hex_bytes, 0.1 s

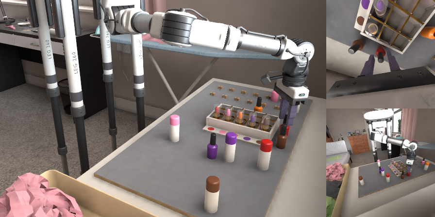R 399 459 891, 1 100 0, -15 0 99, 36. Base. Camera 540, 0 43 90, 100 0 0

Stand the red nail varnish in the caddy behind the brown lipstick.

800800800800800800E25800800800
